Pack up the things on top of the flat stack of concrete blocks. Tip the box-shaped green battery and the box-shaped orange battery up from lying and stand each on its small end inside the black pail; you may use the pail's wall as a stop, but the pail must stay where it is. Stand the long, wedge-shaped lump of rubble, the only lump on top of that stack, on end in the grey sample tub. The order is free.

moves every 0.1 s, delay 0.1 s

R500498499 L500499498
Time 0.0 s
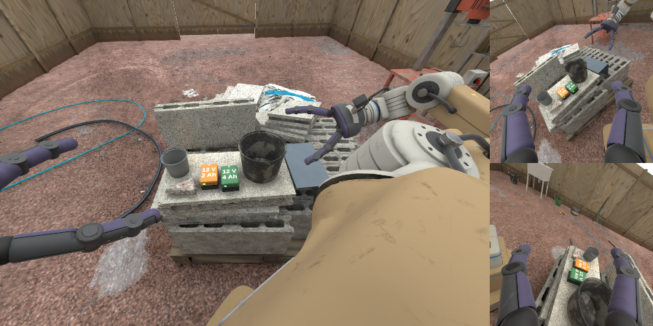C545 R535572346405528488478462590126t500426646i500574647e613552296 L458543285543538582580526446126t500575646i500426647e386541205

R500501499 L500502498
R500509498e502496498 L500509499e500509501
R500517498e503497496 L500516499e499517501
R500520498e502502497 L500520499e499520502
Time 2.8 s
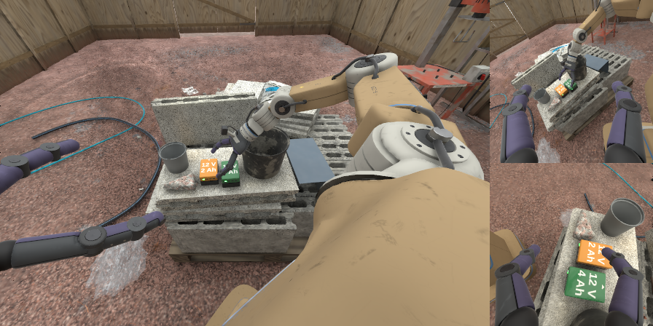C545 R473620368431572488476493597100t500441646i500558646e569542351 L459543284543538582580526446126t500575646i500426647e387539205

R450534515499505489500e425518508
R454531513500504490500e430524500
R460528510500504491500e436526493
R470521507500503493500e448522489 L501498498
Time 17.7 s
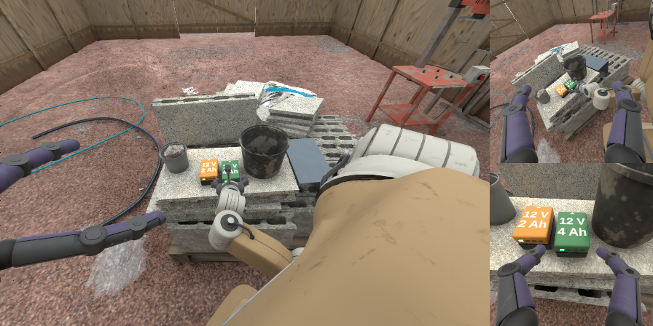C545 R486640365493556583600500508082t500450646i500549647e532612274 L459543284543538582580526446126t500575646i500426647e387540205

R500499501
hold
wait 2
R502501501
R502505503
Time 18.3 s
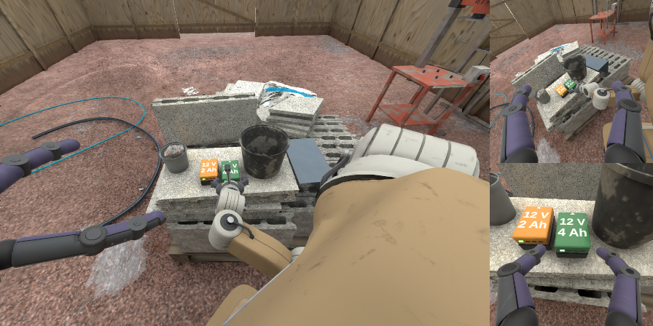C545 R486641365493556583600500508082t500450646i500549647e532612275 L459543284543538582580526446126t500575646i500426647e387540205

R501511507499499500500
R501516510
R501519512
R500518512t500505500i500495500
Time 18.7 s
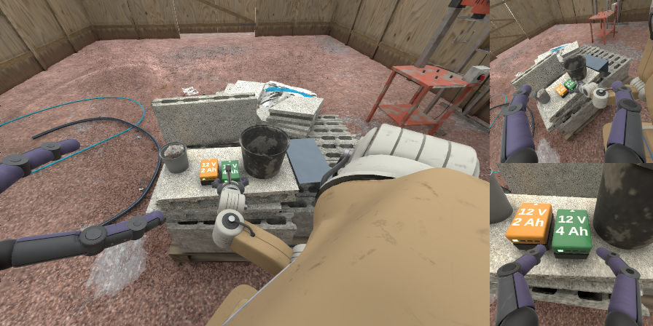C545 R487645368493556582600500508082t500450646i500549647e534612277 L459543284543538582580526446126t500575646i500426647e387540205

R500514509500499501500
R500509506
R501503503t500502500i500495500
Rt500497500i500495500
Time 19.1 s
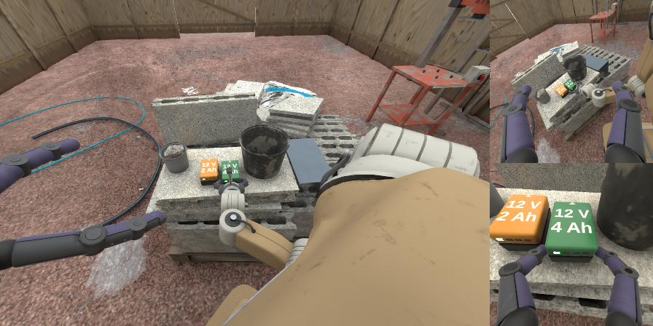C545 R487652372492556582600501509074t500454646i500545647e535612280 L459543284543538582580526446126t500575646i500426647e387540205

Ri500499500
Rt500509499i500485498
Rt500521498i500470494
Rt500528495i500460489
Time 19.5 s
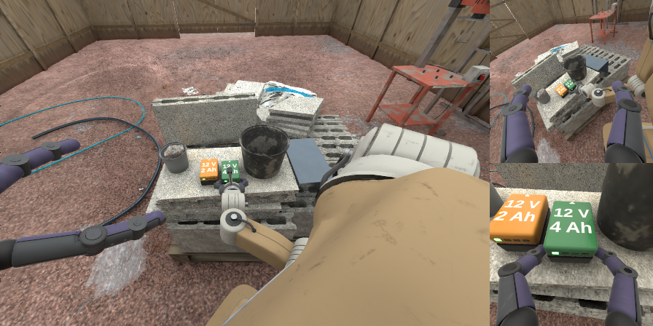C545 R487652372492556582600501509073t500453646i500542647e535612280 L459543284543538582580526446126t500575646i500426647e387540205

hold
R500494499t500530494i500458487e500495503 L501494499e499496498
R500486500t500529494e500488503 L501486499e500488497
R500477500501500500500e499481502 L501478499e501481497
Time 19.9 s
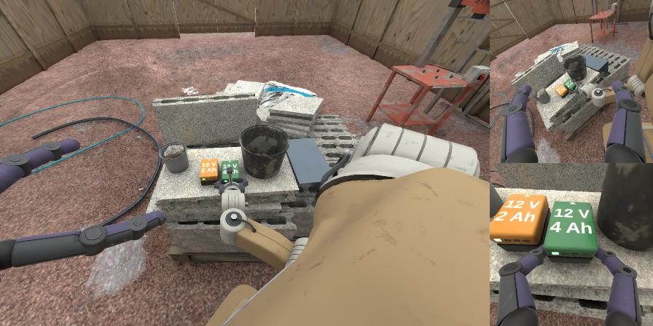C545 R487652372492557582600501509068t500456646i500541646e535612280 L459543284543538582580526446126t500575646i500426647e387539205

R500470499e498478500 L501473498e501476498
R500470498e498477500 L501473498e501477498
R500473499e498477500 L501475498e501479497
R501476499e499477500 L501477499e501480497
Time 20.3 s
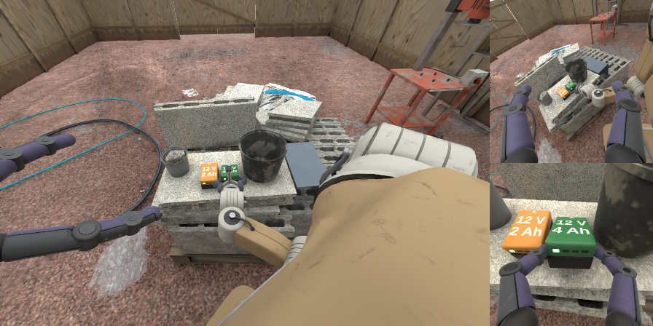C545 R485650373492556582600501509067t500456646i500540646e534612281 L458541285543538582580526446126t500575646i500426647e387538205

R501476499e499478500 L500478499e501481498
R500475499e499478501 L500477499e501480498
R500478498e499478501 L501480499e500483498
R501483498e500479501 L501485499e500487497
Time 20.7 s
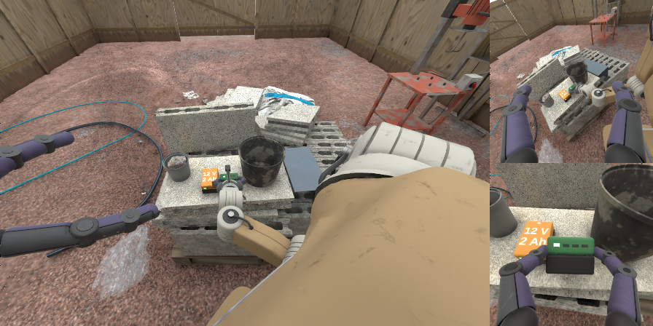C545 R485650374492556582600501509067t500456646i500540646e533612282 L457541286543538582580526446126t500575646i500426647e386538205

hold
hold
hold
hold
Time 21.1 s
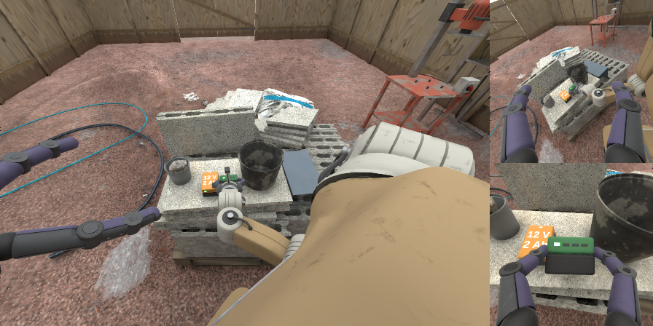C545 R485653374492556582600500509067t500456646i500540646e533612282 L457544286543538582580526446126t500575646i500426647e386540205

hold
R500491499501499500500
R500485499
R501476499500498500500
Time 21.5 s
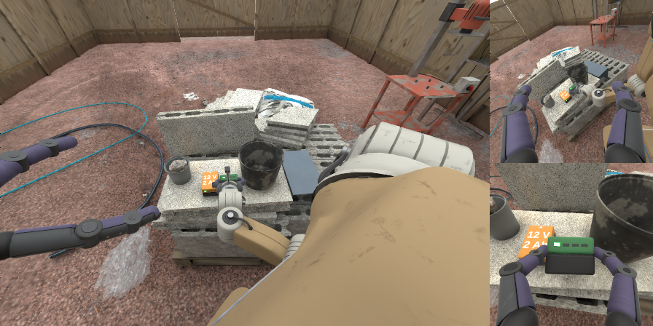C545 R484652374492556582600500509067t500456646i500540646e534612282 L457543286543538582580526446126t500575646i500426647e386539205

R501468498500497500500
R501458498501494500500
R500454497501491500500
R501452497501487500500
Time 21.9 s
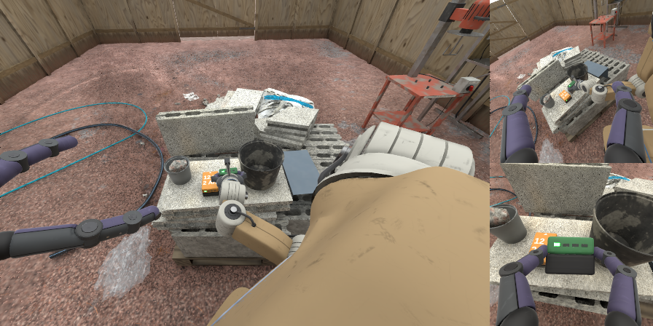C545 R485640373488556582599500515067t500456646i500540646e534612282 L457543286543538582580526446126t500575646i500426647e386539205

R503452498501484500500e514501514
R509455503501485500500
R515460510501488500500
R521466519501493500500
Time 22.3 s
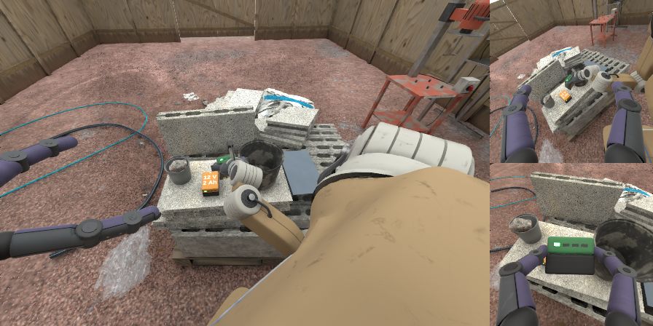C545 R485622373472556578594500534067t500456646i500540646e539613286 L457543286543538582580526446126t500575646i500426647e386540205

R526471525
R527478526501501501500e518499504
R528484525502503501500e487502481
R530491523501504500500e453502474
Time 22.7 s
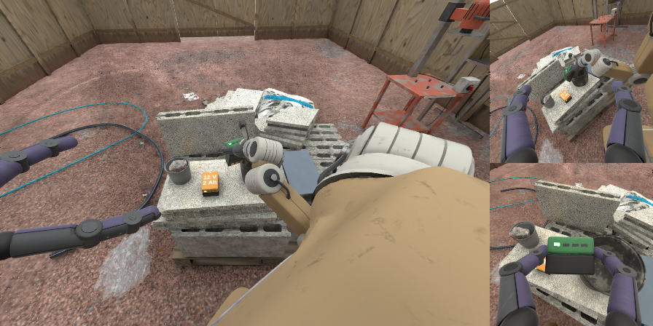C545 R494611382467555576592500540067t500456646i500540646e547612294 L457543286543538582580526446126t500575646i500426647e386540204

R531497524501506500500e443497487
R535504527501508500500e458494503
R536506527501508500500e484496513
R534506524501508500500
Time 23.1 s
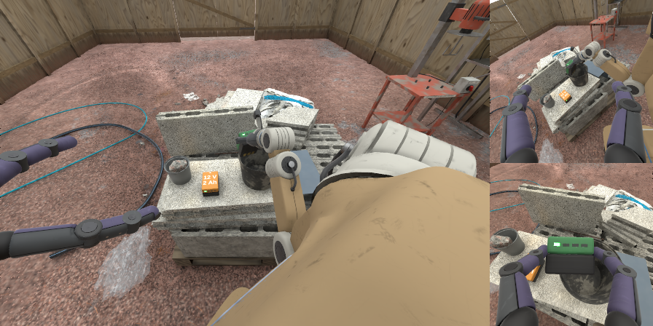C545 R507610394474555579595500532067t500456646i500540646e529611289 L457543286543538582580526446126t500575646i500426647e386540205

R527503518501507500500
R518502512501505500500
R510499505
R504497501
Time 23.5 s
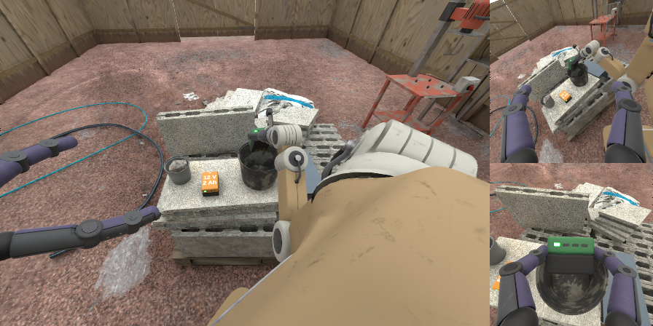C545 R518613402481555581597500523067t500456646i500540646e529611293 L457543286543538582580526446126t500575646i500426647e386539204

hold
hold
hold
hold
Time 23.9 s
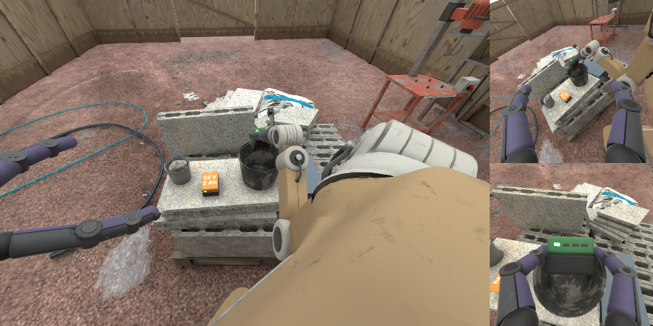C545 R519613402482555581597500522067t500456646i500540646e530611294 L457543286543538582580526446126t500575646i500426647e386540204

R501496497
hold
hold
hold
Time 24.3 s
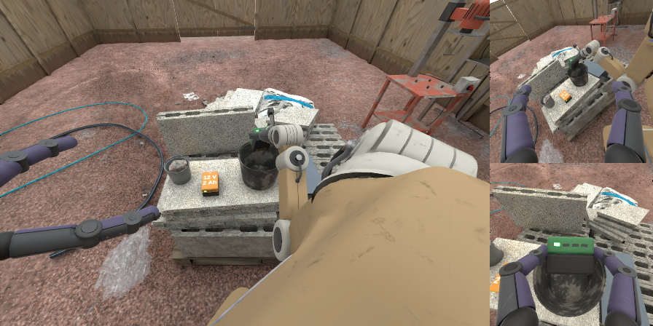C545 R519613402482555581597500522067t500456646i500540646e530611294 L457543286543538582580526446126t500575646i500426647e386540204

R500501500498500500500
R500507502495500499500
R499515506491500498500
R499521509488500498500
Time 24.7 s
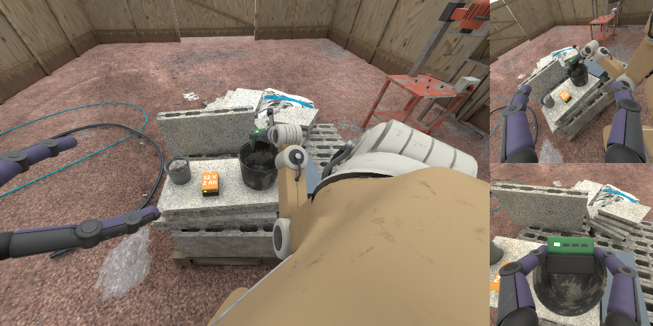C545 R519615403482558579597500522067t500456646i500540646e530611295 L457543286543538582580526446126t500575646i500426647e386540204

R498527511485500497500
R497531512484500496500
R498534511485500496500
R498535510487500497500
